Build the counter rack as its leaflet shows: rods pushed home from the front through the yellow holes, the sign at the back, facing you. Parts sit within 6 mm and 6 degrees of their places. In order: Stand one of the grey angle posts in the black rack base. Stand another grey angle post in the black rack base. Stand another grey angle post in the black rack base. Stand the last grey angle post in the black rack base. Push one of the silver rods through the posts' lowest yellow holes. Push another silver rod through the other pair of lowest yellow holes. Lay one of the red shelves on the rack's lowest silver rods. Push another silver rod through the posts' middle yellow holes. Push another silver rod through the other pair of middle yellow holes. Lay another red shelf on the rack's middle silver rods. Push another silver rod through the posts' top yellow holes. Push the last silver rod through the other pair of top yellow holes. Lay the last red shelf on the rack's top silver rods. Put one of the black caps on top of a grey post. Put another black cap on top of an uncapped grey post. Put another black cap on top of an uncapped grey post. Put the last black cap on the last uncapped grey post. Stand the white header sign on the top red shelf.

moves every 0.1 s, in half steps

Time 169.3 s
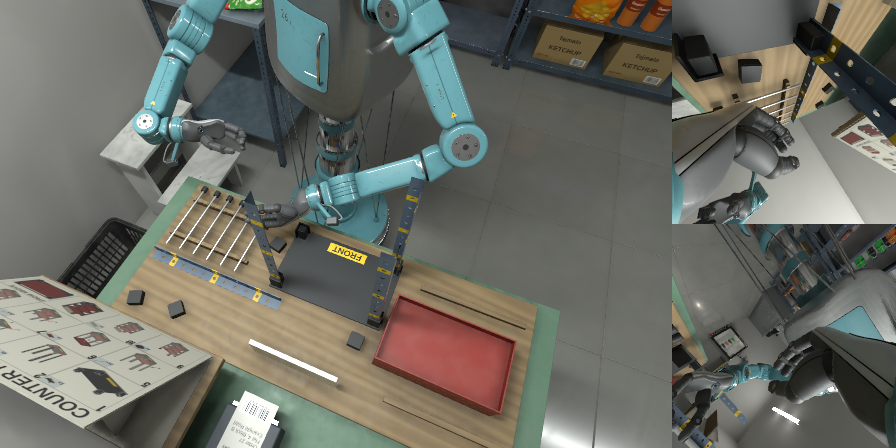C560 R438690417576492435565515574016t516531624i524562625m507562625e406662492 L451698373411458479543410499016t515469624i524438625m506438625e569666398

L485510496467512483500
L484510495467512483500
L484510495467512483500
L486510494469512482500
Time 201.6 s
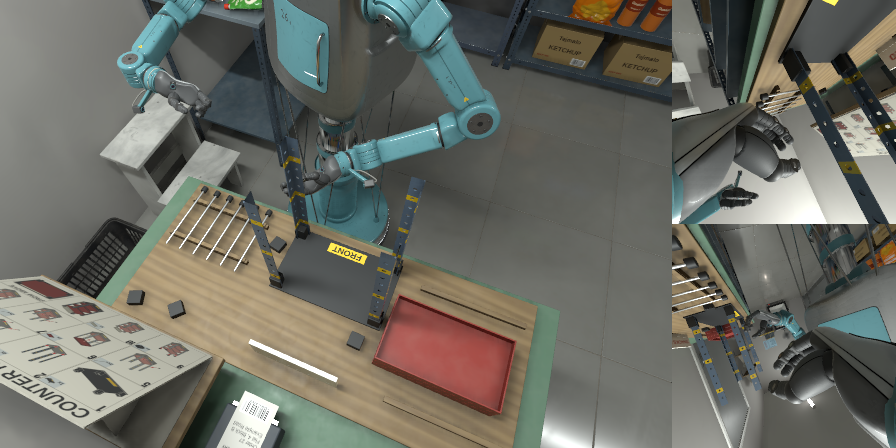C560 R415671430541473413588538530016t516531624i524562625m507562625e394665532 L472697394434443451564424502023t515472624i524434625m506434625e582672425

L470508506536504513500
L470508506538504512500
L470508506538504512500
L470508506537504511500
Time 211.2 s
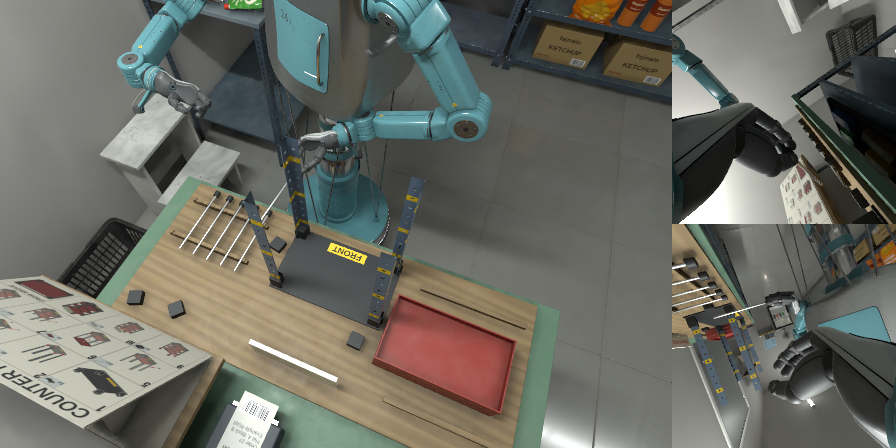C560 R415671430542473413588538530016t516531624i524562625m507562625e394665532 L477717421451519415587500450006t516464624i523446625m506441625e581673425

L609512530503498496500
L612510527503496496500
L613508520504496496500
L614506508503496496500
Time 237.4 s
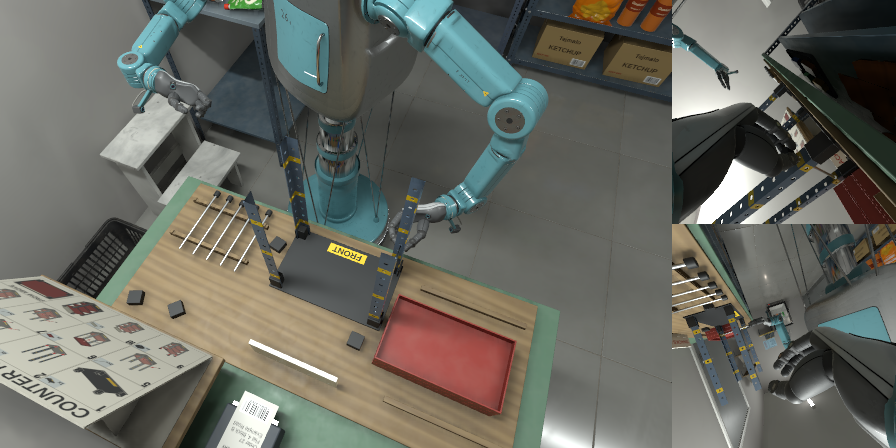C560 R415671430541473413588538530016t516531624i524562625m507562625e394665532 L540716363456499410590501456005t516464623i523446625m506441625e590644400

hold
hold
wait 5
L500500500502498499500
hold
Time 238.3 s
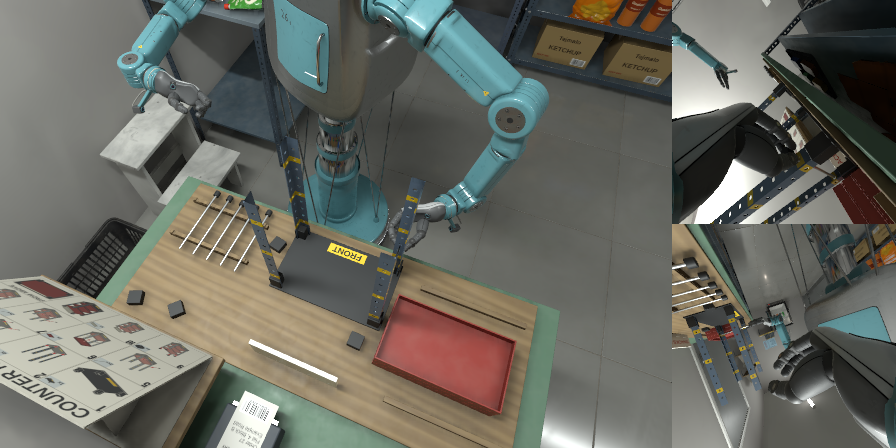C560 R415671430541473413588538530016t516531624i524562625m507562625e394665532 L539716363457500410590501457005t516464623i523446625m506441625e590643399

L499498498
L497498495
L496500491
L495500489
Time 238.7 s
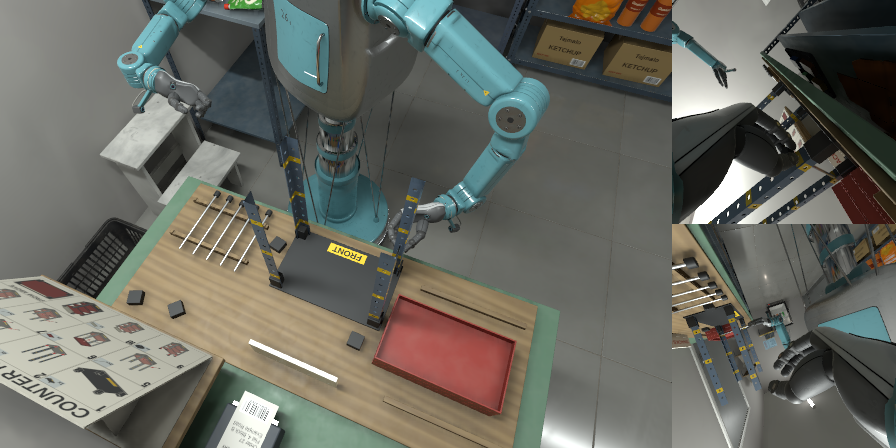C560 R415671430541473413588538530016t516531624i524562625m507562625e394665532 L539716362457501410590501457005t516464623i523446625m506441625e590643399

L496500488
L500500500
hold
L500500500
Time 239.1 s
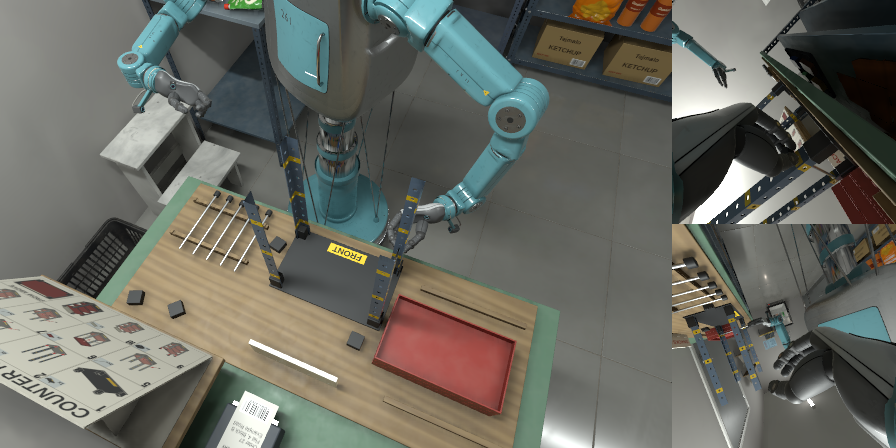C560 R415671430541473413588538530016t516531624i524562625m507562625e394665532 L539716361457501410590501457005t516464623i523446625m506441625e590643399

hold
hold
hold
L502500504
L504500507
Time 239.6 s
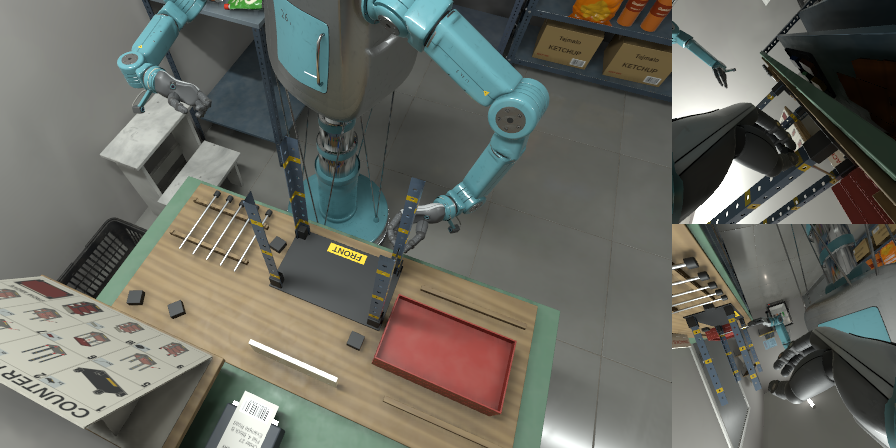C560 R415671430541473413588538530016t516531624i524562625m507562625e394665532 L539716362457500410590501457005t516464623i523446625m506441625e590643399

L504500507498502501500
L504500504
hold
hold
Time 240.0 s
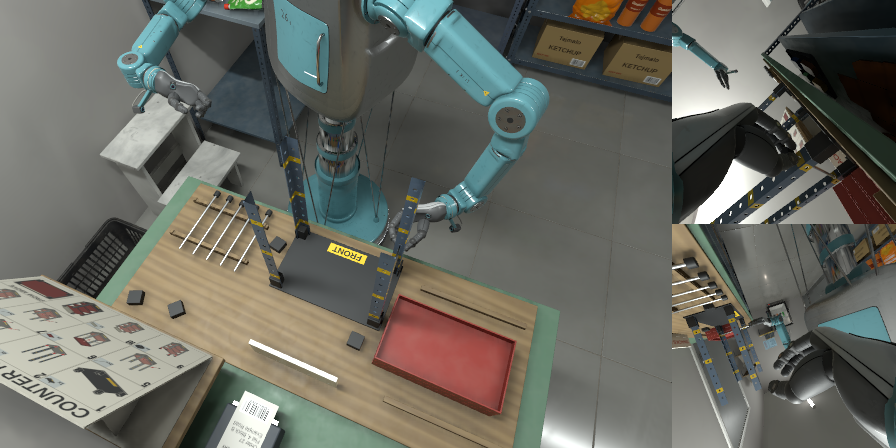C560 R415671430541473413588538530016t516531624i524562625m507562625e394665532 L540716363456500410590501456005t516464623i523446625m506441625e590643399

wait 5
L500500500500502500500
hold
L499500498498502501500
L498500496
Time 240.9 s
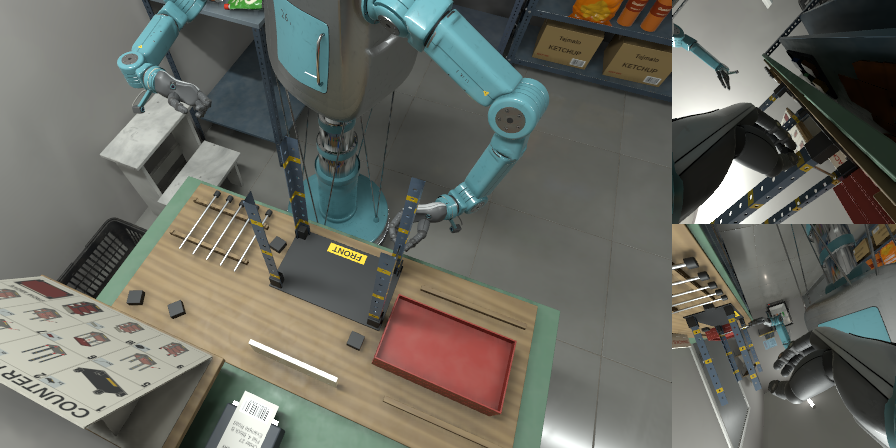C560 R415671430541473413588538530016t516531624i524562625m507562625e394665532 L540716362455499411589501455005t516464623i523446625m506441625e590644399

L497500495
L497500490
L496500488
L495500489
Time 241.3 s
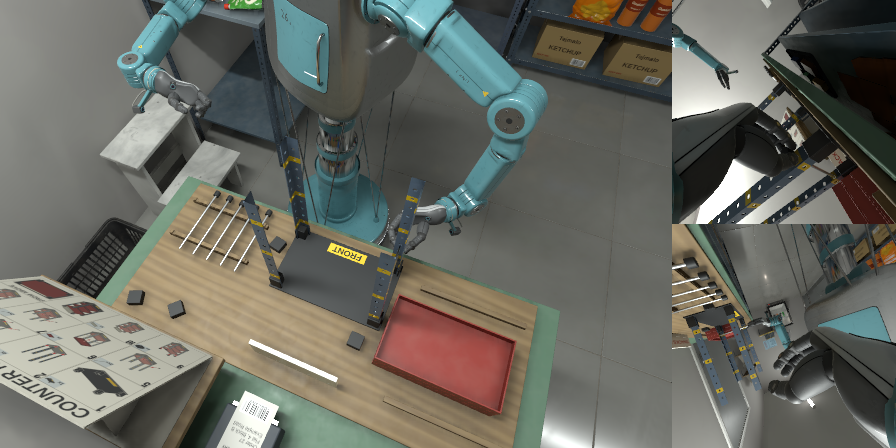C560 R415671430541473413588538530016t516531624i524562625m507562625e394665532 L539716361455499411589501455005t516464623i523446625m506441625e590644399

L494500492502494499500
L494500492504486498500
L494500492504480498500
L492498493504478498500
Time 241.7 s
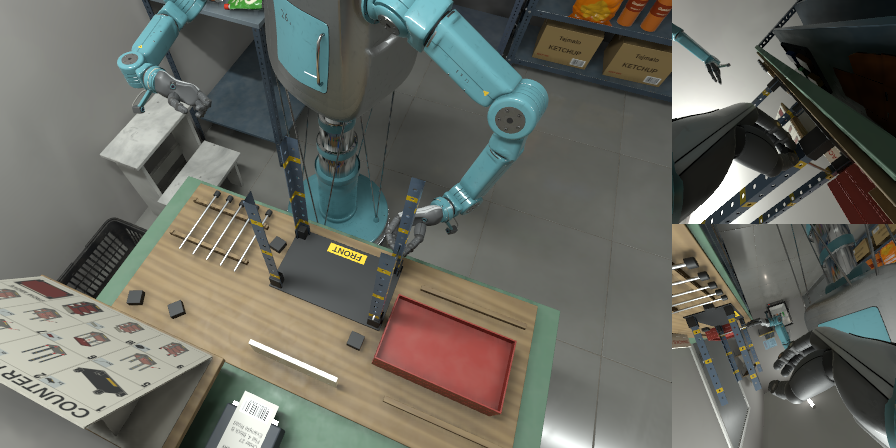C560 R415671430541473413588538530016t516531624i524562625m507562625e394665532 L538716359463501407593501463005t516464624i523446625m506441625e590643399

L493500495504480498500
L495500494504480498500
L497500495502486499500
L500500500500502500500
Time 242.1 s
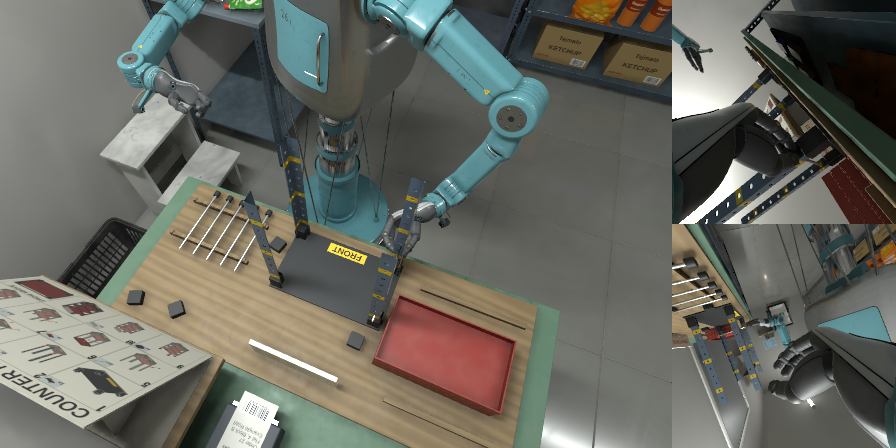C560 R415671430541473413588538530016t516531624i524562625m507562625e394665532 L537716358475503403597501475006t517465624i523447625m506442624e590643399

hold
Lt499485495
Lt498485495
hold
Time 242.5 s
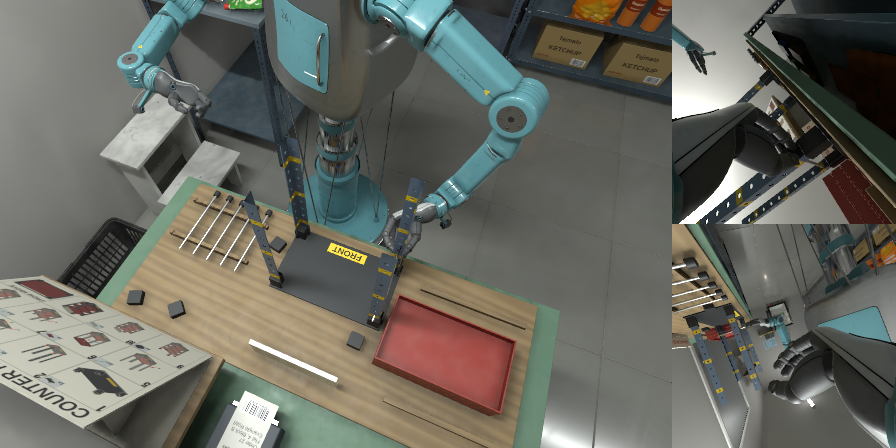C560 R415671430541473413588538530016t516531624i524562625m507562625e394665532 L537716358472503404596501472006t516465624i523447624m506442625e590643399

Lt498485494
Lt498488496i499504499m500506498
Lt499495498i500501499m500502499
Lt501500500i500499500m500499500
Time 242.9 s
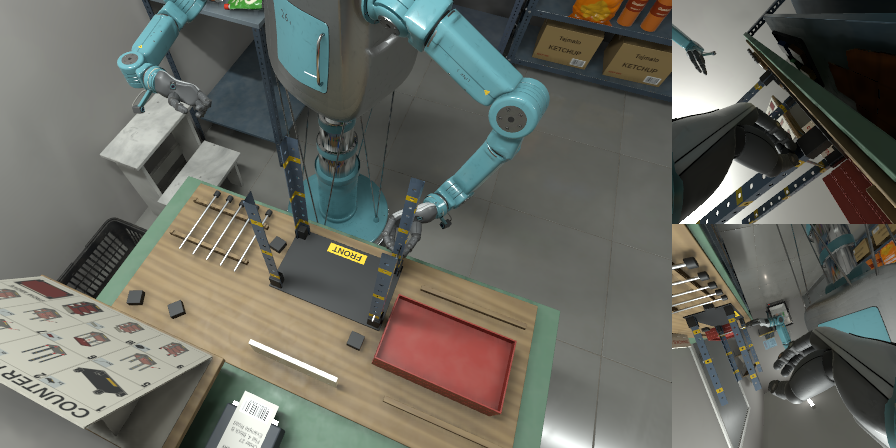C560 R415671430541473413588538530016t516531624i524562625m507562625e394665532 L537716358472503404596501472006t516466624i523447625m506442625e590643399

Lt500501500i500498500
Lt500501500i500498500m500498500
Lt500502500i500498500m500497500
Lt500505500i500493500m500494500
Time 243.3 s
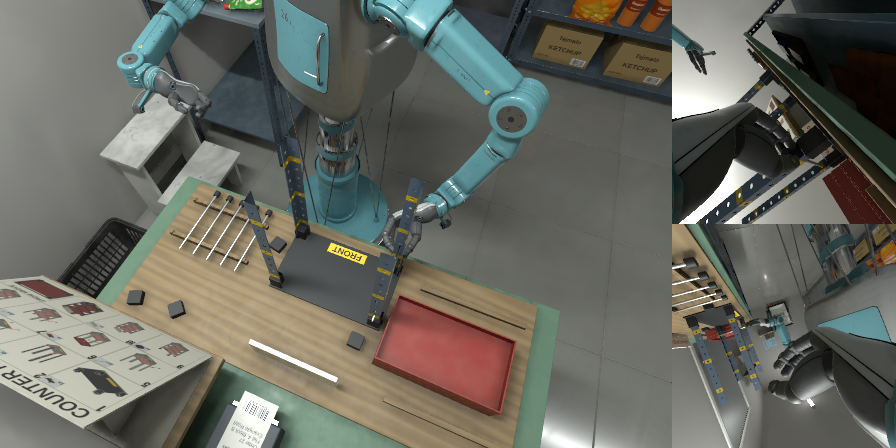C560 R415671430541473413588538530016t516531624i524562625m507562625e394665532 L537716358472503404596501472011t516468624i523444625m506440624e590643399

Lt499508500i501486501m500490501
Lt499506500i500485500m500489501
Li500488500m501492501
Li500498500m501500500
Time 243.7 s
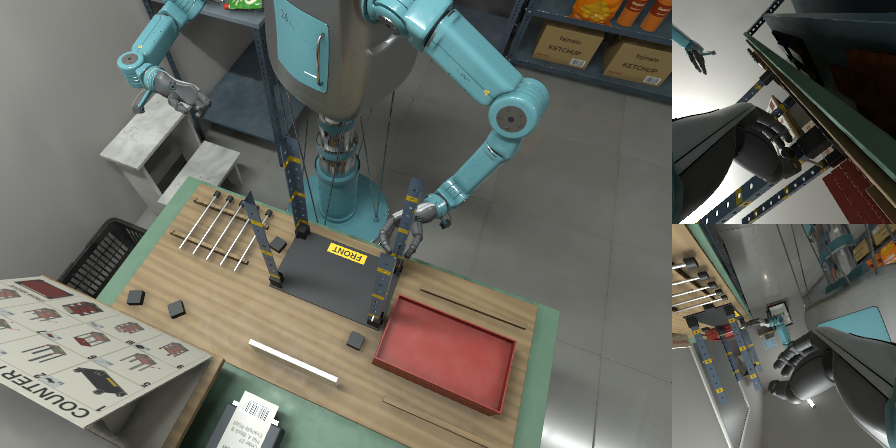C560 R415671430541473413588538530016t516531624i524562625m507562625e394665532 L537716358472503404596501472031t515475624i524429625m506429625e590643399

Li500502501m500503500
hold
Li500502500
hold
hold
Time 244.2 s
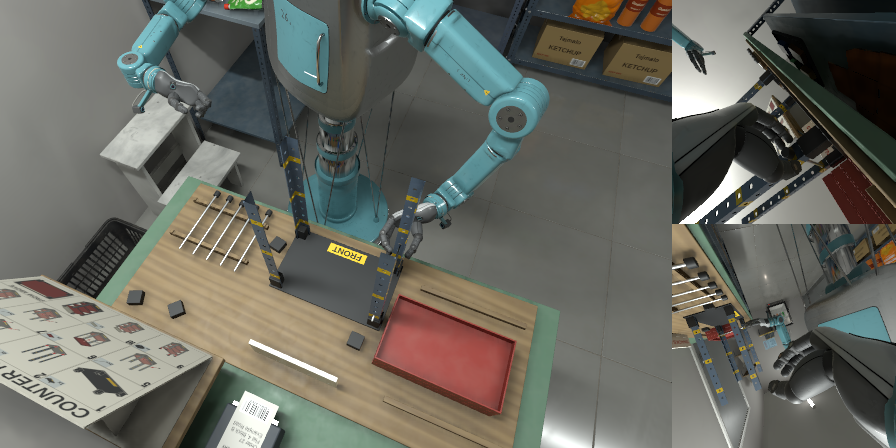C560 R415671430541473413588538530016t516531624i524562625m507562625e394665532 L537716358472503404596501472029t515475624i524432625m506431625e590643399

hold
L504500509
L508500521
L515500539
L520500557
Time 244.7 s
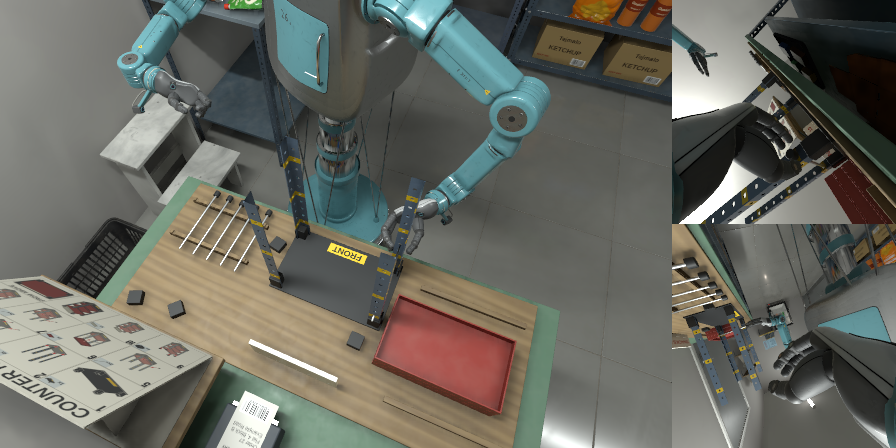C560 R415671430541473413588538530016t516531624i524562625m507562625e394665532 L539716362472503404596501472029t515475624i524432625m506431625e591643400

L505504567502498499500
L481508570504496500500
L449512568508492498500
L420514563511492499500
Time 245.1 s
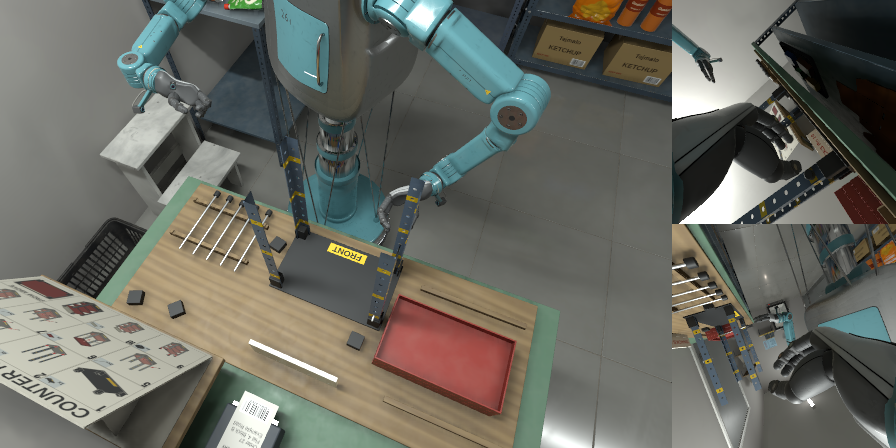C560 R415671430541473413588538530016t516531624i524562625m507562625e394665532 L536718377476507403597501476029t515475624i524432625m506431625e593646404

L402512554513492498500
L395510544513494498500
L391508537513498498500
L390506535513500500500
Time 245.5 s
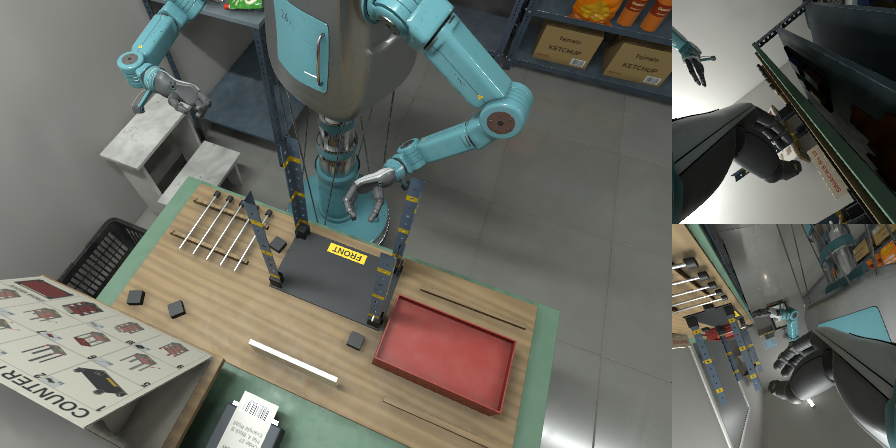C560 R415671430541473413588538530016t516531624i524562625m507562625e394665532 L514721386481515403598502481029t515475624i524432625m506431625e590656411

L389504533515502499500
L389502533515504499500
L388500531513504500500
L388498531513506500500
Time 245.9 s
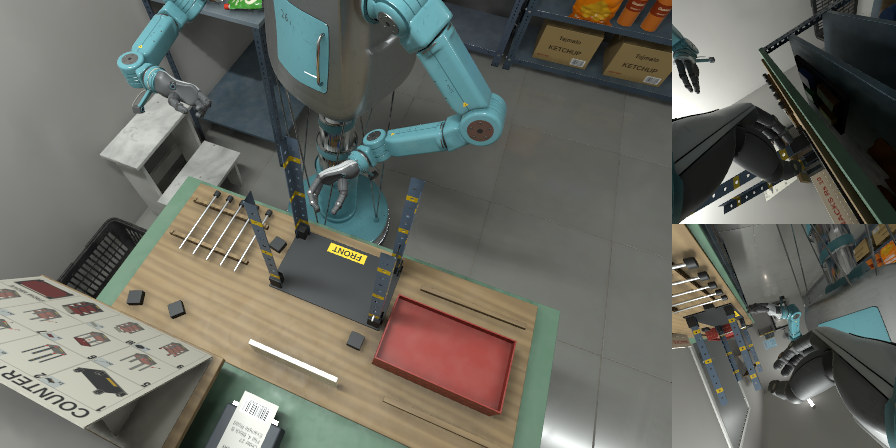C560 R415671430541473413588538530016t516531624i524562625m507562625e394665532 L490722393480525405598503480029t515475624i524432625m506431625e582669417

L391496532513508498500e441552516
L392494534513510498500
L392492534512510501500
L393492536511510499500
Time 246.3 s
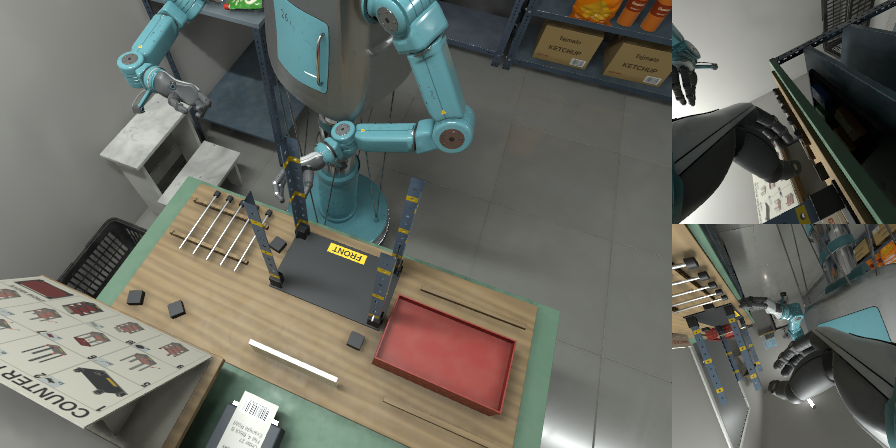C560 R415671430541473413588538530016t516531624i524562625m507562625e394665532 L470721399475532408597505476029t515475624i524432625m506431625e569680421

L394492538510510497500
L392490539512510496500
L392490539511512495500e408528504
L395488539508512494500e406520500
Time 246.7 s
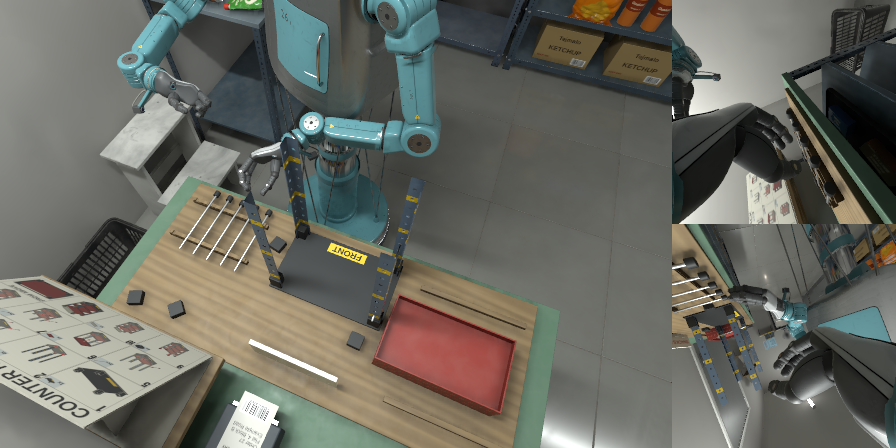C560 R415671430541473413588538530016t516531624i524562625m507562625e394665532 L443719408469540413595504468029t515475624i524432625m506431625e550688425

L403492538508512494500e408512504
L411496538507510492500e416506506
L434506529507508492500
L456514520505506493500
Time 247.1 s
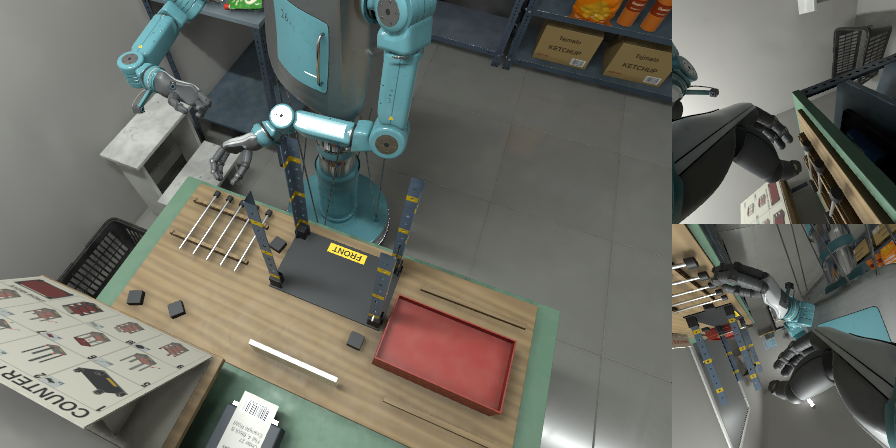C560 R415671430541473413588538530016t516531624i524562625m507562625e394665532 L425719415466545418593501462028t515475624i524432625m506431625e532690426

L478522509
L493524504
L500516500
hold
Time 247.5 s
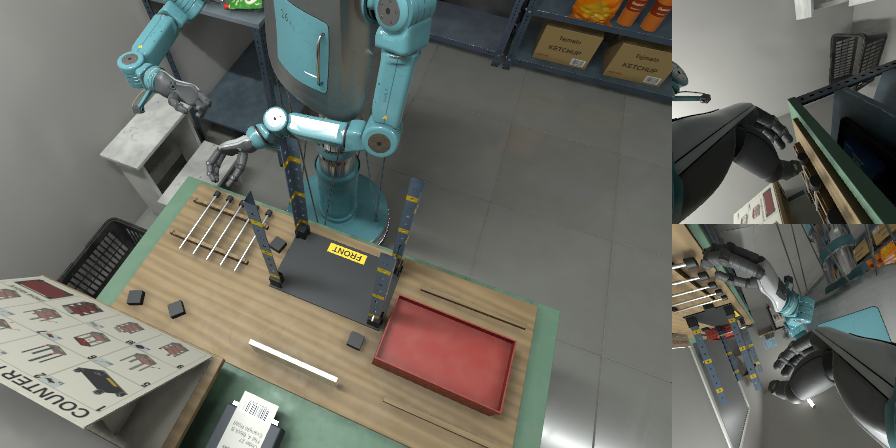C560 R415671430541473413588538530016t516531624i524562625m507562625e394665532 L422723417465547419592500461028t515475624i524432625m506431625e529690427

hold
hold
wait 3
L499504494
L495508485t500493499i500503500m500503499
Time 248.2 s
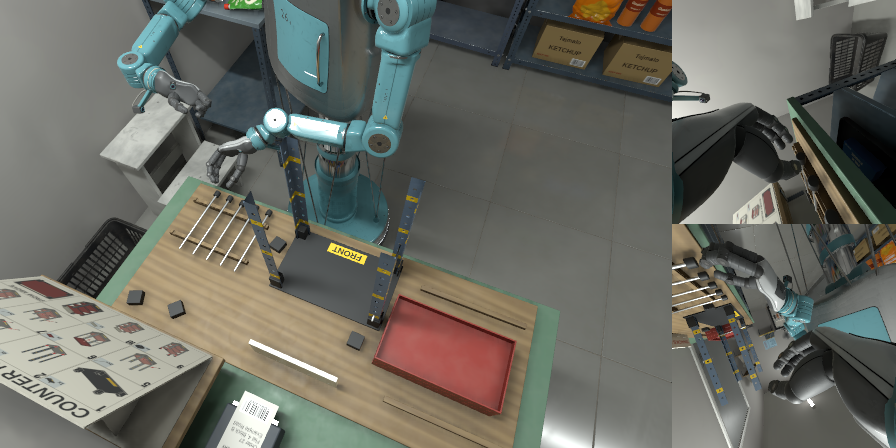C560 R415671430541473413588538530016t516531624i524562625m507562625e394665532 L422724416465547419592500461028t515475624i524432625m506432625e529690427

L489514474t500498500i500502500m500502500
L485518470t500495499i500502499m500503499
L487516473t501487496i499506498m500507498
L491512482t500499500i500501500m501500500
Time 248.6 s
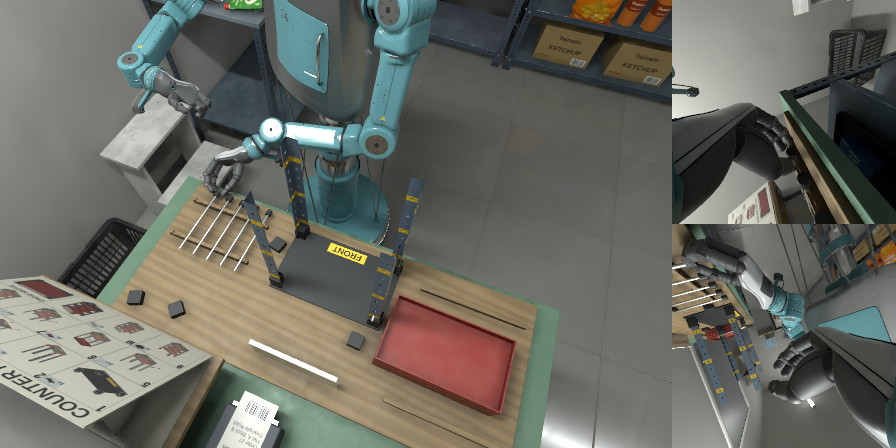C560 R415671430541473413588538530016t516531624i524562625m507562625e394665532 L419727410465547419592500461013t516465622i523437624m506437624e527689425

L497506490t501495499i500503500m500502500
Lt500507502i501497501m500497501
Lm500498501
hold
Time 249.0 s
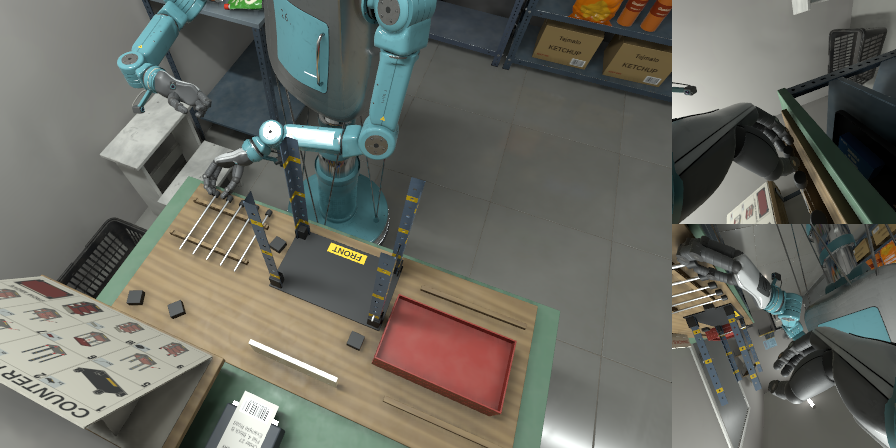C560 R415671430541473413588538530016t516531624i524562625m507562625e394665532 L419728409465547419592500461021t515471624i524435625m506435625e527689424

hold
Lt500495500i500503500m500504500
hold
Li500504500m500505500
Lt500496500i500504500m500505500
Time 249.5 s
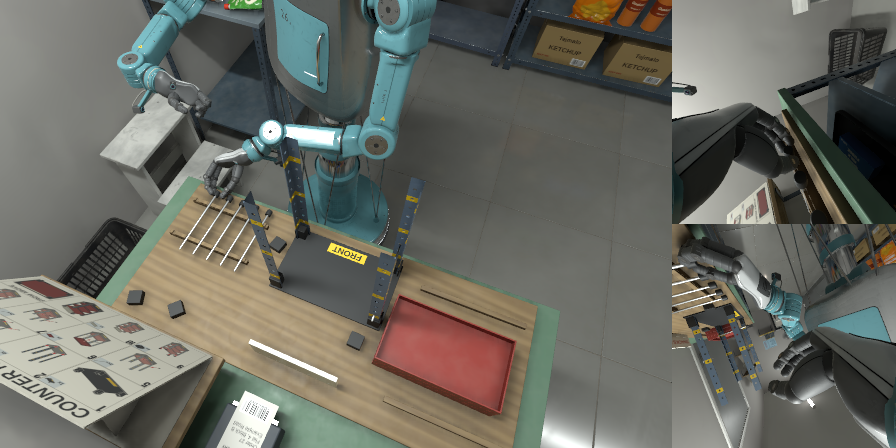C560 R415671430541473413588538530016t516531624i524562625m507562625e394665532 L419728409465547419592500461014t516467624i524438625m506438625e527689424

Lm500505500
Lt500501500i500504500m500499500
Li500504501m500499500
Li500504501
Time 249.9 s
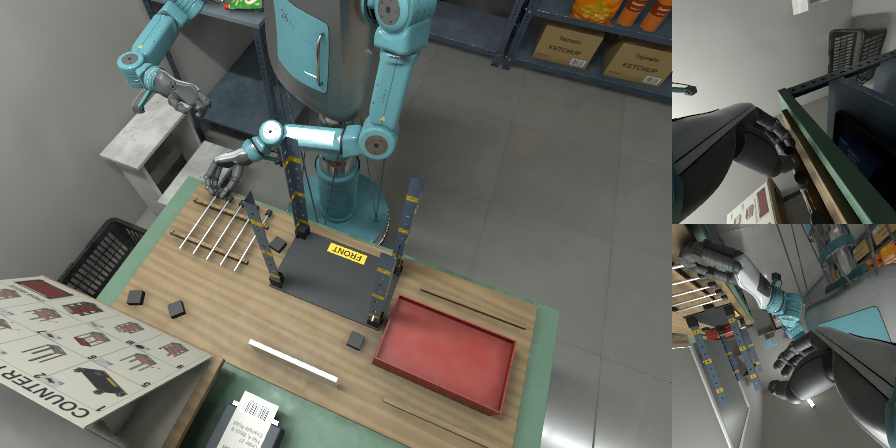C560 R415671430541473413588538530016t516531624i524562625m507562625e394665532 L419727409465547419592500461012t515468624i524442625m507439626e527689424

Li500505500
Lt500494499i499503499m500503499
Lt501485496i498506497m499508497
Lt502478492i497509495m499510495
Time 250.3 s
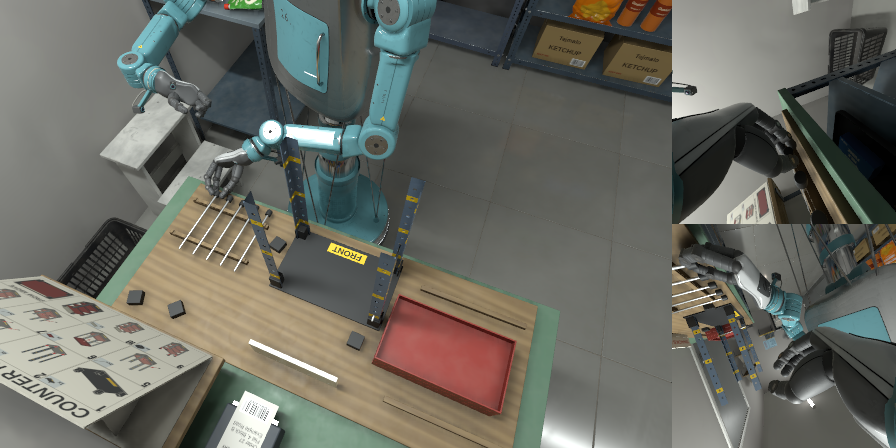C560 R415671430541473413588538530016t516531624i524562625m507562625e394665532 L419728409465547419592500461008t515466624i524444626m506440625e527689424

Lt502484494i498507496m499508496
Lt501484495i499508497m500508497
hold
hold
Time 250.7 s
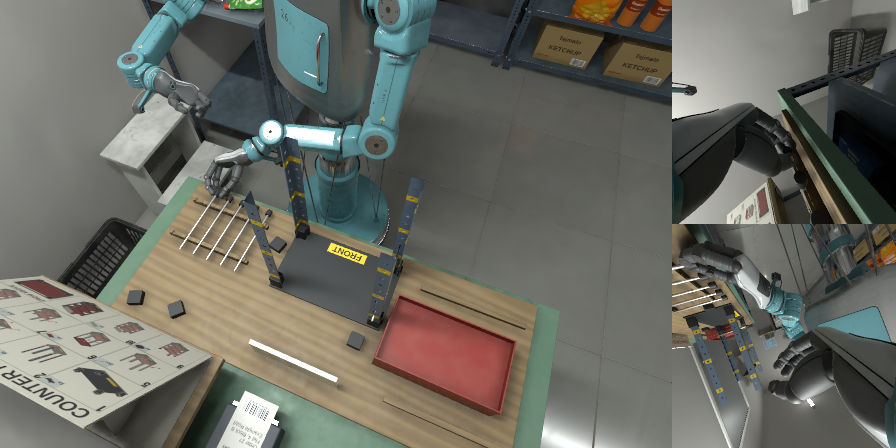C560 R415671430541473413588538530016t516531624i524562625m507562625e394665532 L419728409465547419592500461007t516464624i524445625m506440625e527689424

hold
Lt502485494m500509496
hold
hold
hold
Lt501485495
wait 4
L500496500496502502500
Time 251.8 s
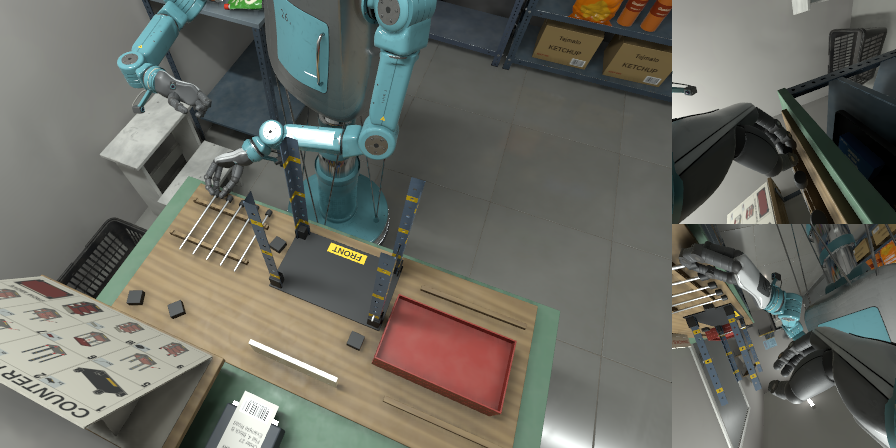C560 R415671430541473413588538530016t516531624i524562625m507562625e394665532 L419727409465546419592500461006t516464624i524446625m507441625e527689424

L500490500493502504500
L502478499488504508500
L502470499483506511500
L504466498478506513500
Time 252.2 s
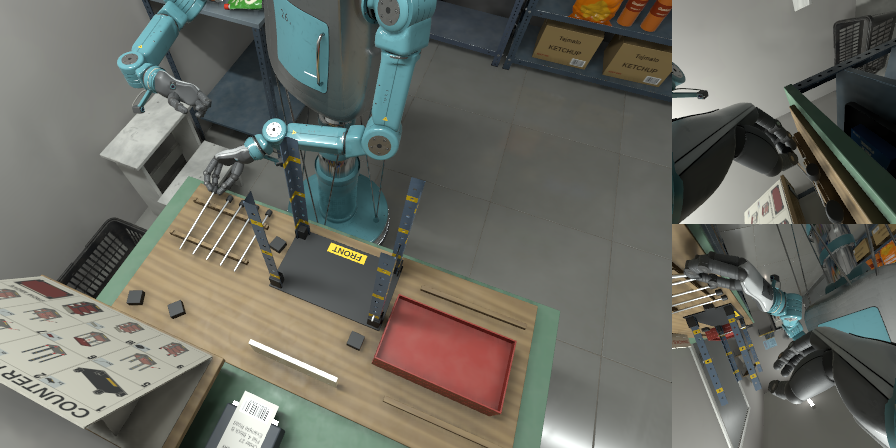C560 R415671430541473413588538530016t516531624i524562625m507562625e394665532 L419722409460536416591501457006t516464624i524446625m507440625e529689424

L509464500475506513500
L528468502479506513500
L550476502483506511500
L579486505487504509500
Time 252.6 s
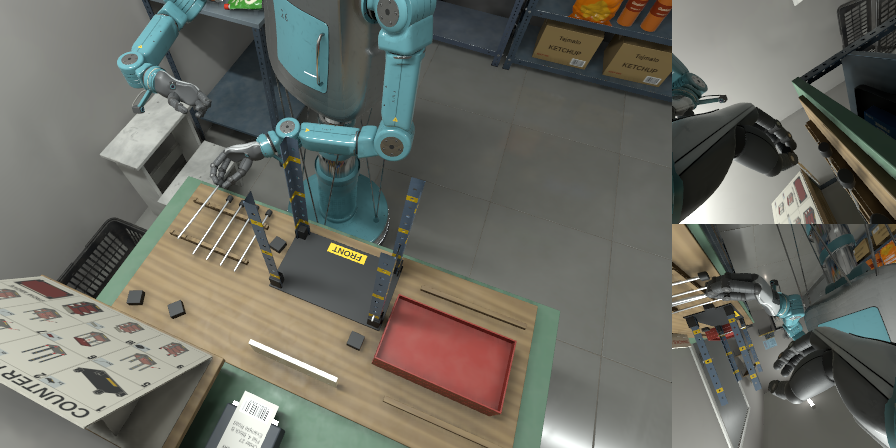C560 R415671430541473413588538530016t516531624i524562625m507562625e394665532 L427716409454520414588502453006t516464624i524446625m507440625e537689423

L598492509490504507500e592486483
L609496512e597478480
L613500515496502502500
L613504520
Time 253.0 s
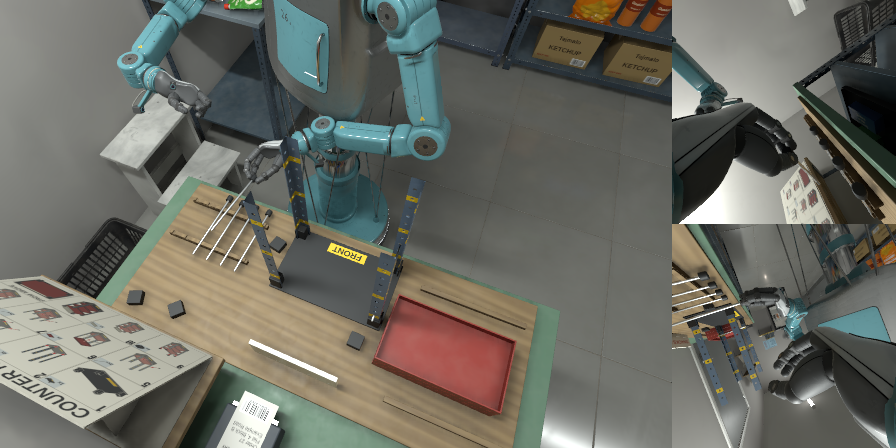C560 R415671430542473413588538530016t516531624i524562625m507562625e394665532 L449715413451516414587503451006t516464624i524446625m507440625e557685420

L610506523499502498500
L608506528501500497500
L608506533503498496500
L606506538503496496500
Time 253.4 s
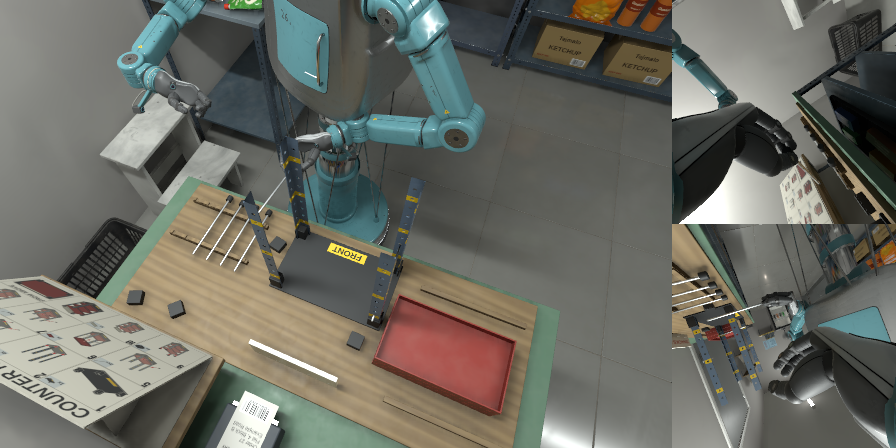C560 R415671430542473413588538530016t516531624i524562625m507562625e394665532 L473716419452519415587501451006t516464624i524446625m507440625e574676419

L605504544503496496500
L603502545505496497500
L599498542505496497500e543460501
L589496534505494497500e535464498
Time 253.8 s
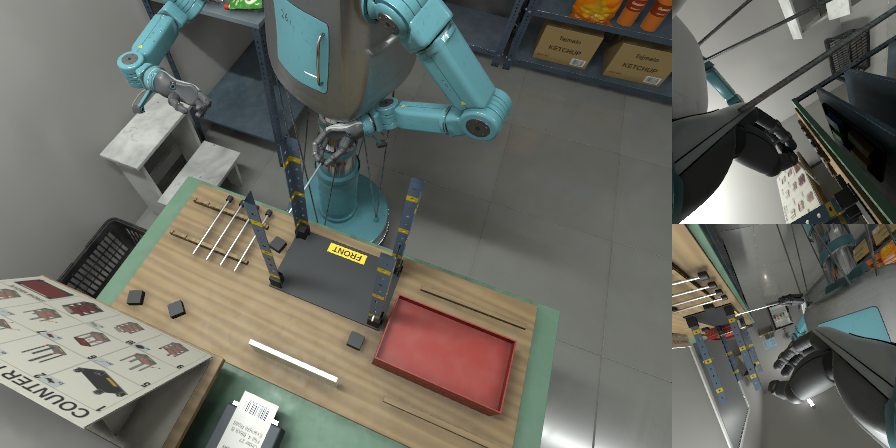C560 R415671430541473413588538530016t516531624i524562625m507562625e394665532 L494716429454524414588501453006t516464624i524446625m507440625e586667420

L574496523505494497500
L547498504
L520498486502498499500
L499500476
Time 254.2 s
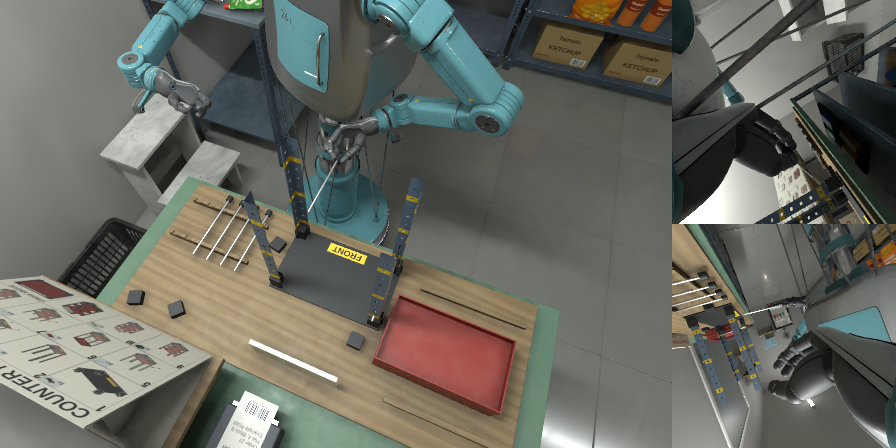C560 R415671430541473413588538530016t516531624i524562625m507562625e394665532 L502716429456527414589502455006t516464624i524446625m507440625e590662418

L493500477
hold
L497500495
hold
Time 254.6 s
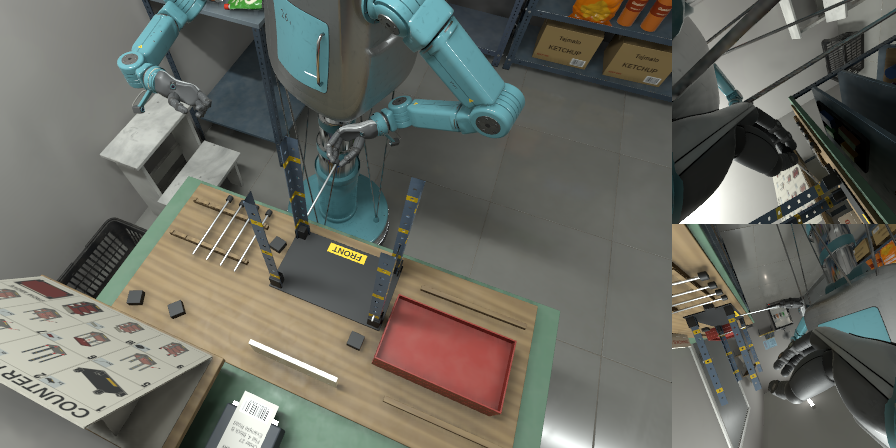C560 R415671430541473413588538530016t516531624i524562625m507562625e394665532 L501716426456527414589502455006t516464624i524446625m507440625e589661417

hold
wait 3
L496500497496498502500
L495500494495496503500
L494500492493496504500
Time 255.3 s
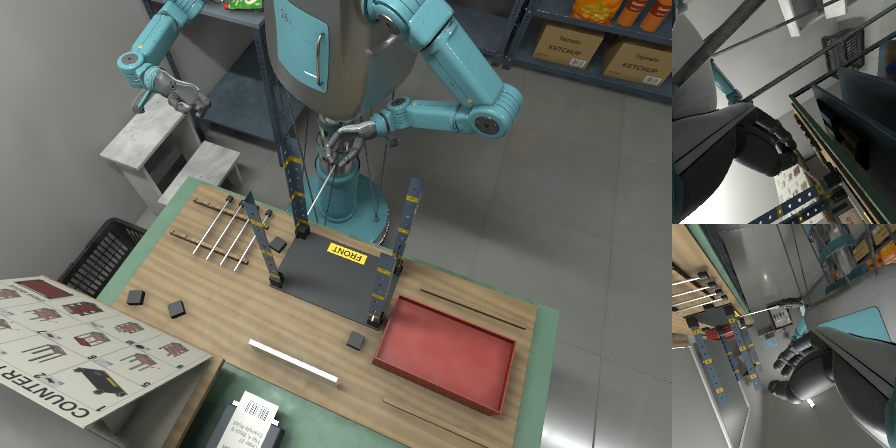C560 R415671430541473413588538530016t516531624i524562625m507562625e394665532 L501716426457524413590502456006t516464624i524446625m507440625e589662417

L494500492495496503500
L496500496496496502500
hold
hold
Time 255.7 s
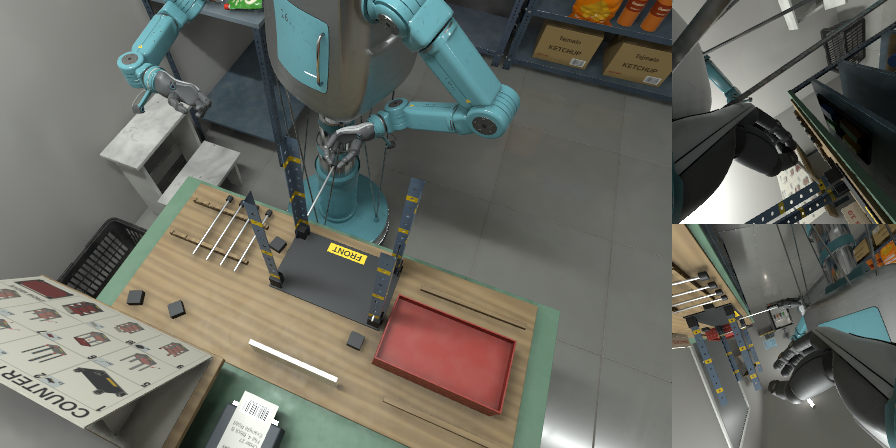C560 R415671430541473413588538530016t516531624i524562625m507562625e394665532 L500716424459521411591502459006t516464624i524446625m507440625e588664419

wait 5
L499500498
L497500495
L496500491
L495500489
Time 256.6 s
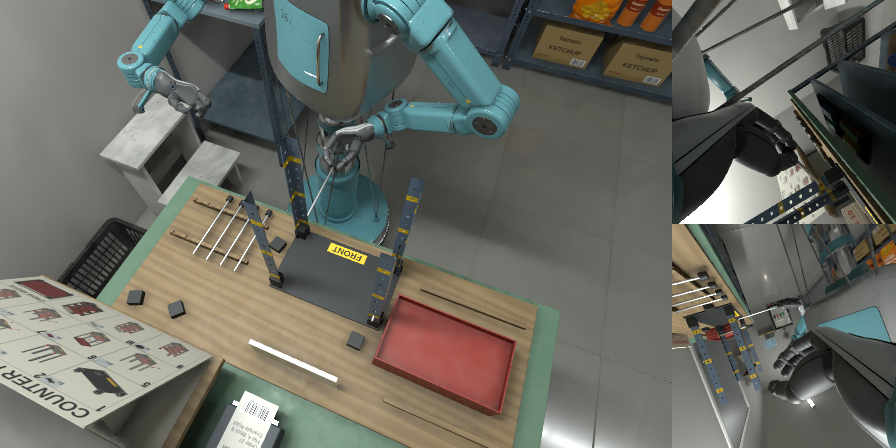C560 R415671430541473413588538530016t516531624i524562625m507562625e394665532 L500716424459521411591502458006t516464624i524446625m507440625e588664418

L495500489
L496500488
L496500488
L495500489
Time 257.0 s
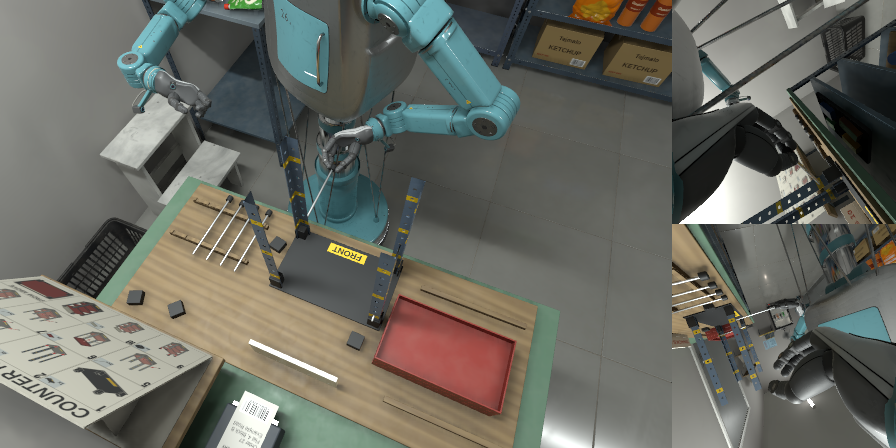C560 R415671430541473413588538530016t516531624i524562625m507562625e394665532 L499716421459521411591502459006t516464624i524446625m507440625e588663417

L495500489
hold
L499500498
hold
hold
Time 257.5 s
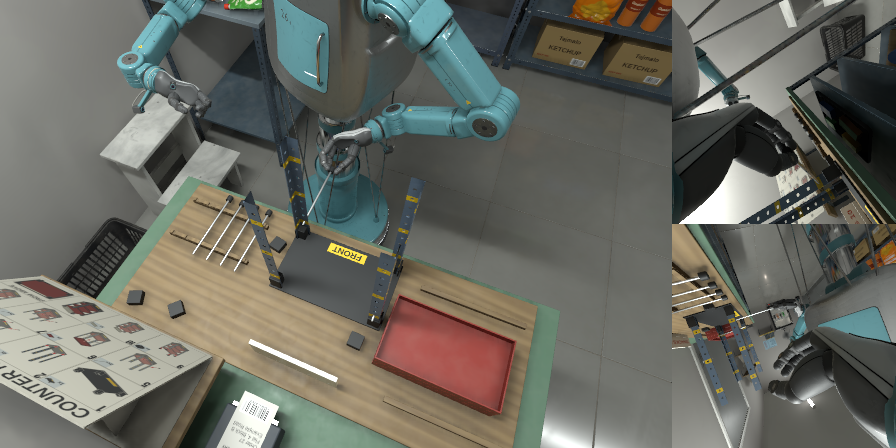C560 R415671430541473413588538530016t516531624i524562625m507562625e394665532 L498716420459521411591502459006t516464624i524446625m507440625e587663416

L496500493
L493500481
L485500465
L478500451
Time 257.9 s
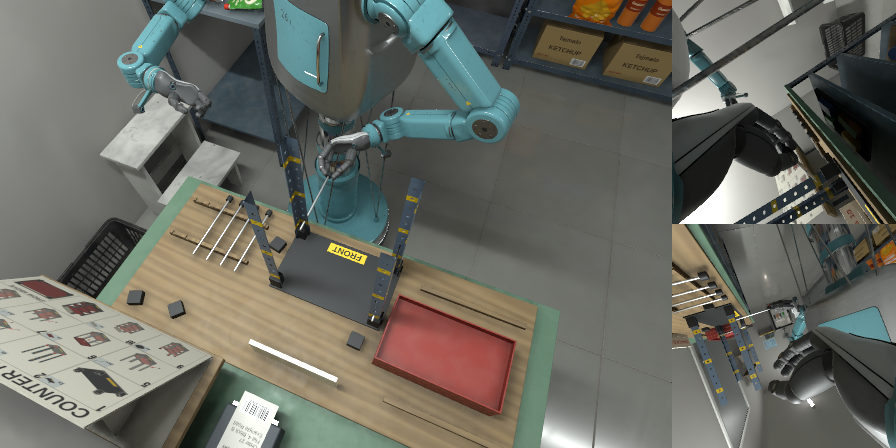C560 R415671430541473413588538530016t516531624i524562625m507562625e394665532 L496716414459521411591502459006t516464624i524446625m507440625e587663414

L472500436
L468500427
L466500423
L467498425
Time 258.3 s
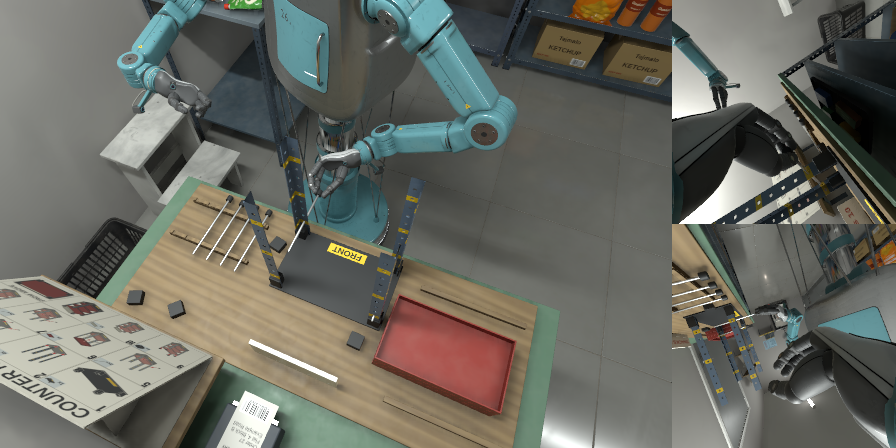C560 R415671430541473413588538530016t516531624i524562625m507562625e394665532 L489716399459521411591502459006t516464624i524446625m507440625e584661408

L470498432
L475500441
L481500458
L489500474
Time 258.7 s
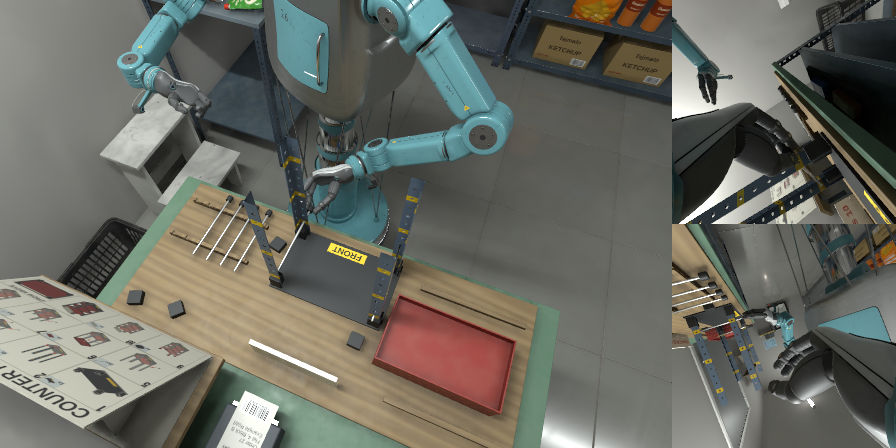C560 R415671430541473413588538530016t516531624i524562625m507562625e394665532 L484716388459521411591502458006t516464624i524446625m507440625e581660403

hold
hold
L500500500
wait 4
L500500500500502500500
